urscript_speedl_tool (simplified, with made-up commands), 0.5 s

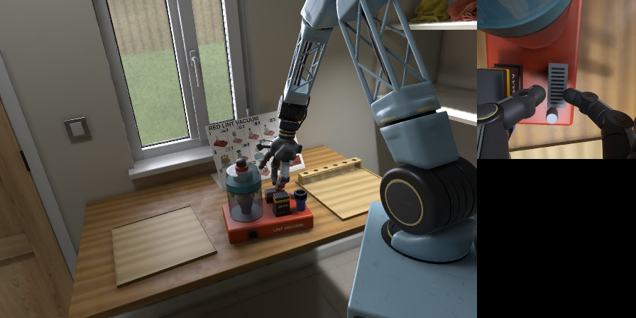R 81 565 1052, -24 97 -3, -17 -1 99, 23, tips 0 -27 174, 30 121 160, 0 19 175, -30 121 159. Base. Camera 699, -4 40 92, 99 10 0

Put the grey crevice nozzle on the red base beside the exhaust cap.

speedl(in_tool([-0.189, -0.016, -0.085, 0.00, -0.13, 0.00]), a=5)
rq_move(195)
set_thumb([0.000, 0.001, 0.002])
set_index([0.000, 0.000, 0.001])
set_middle([0.000, 0.000, 0.000])
set_ring([0.000, 0.000, 0.000])
set_base([0.000, 0.000, 0.000])
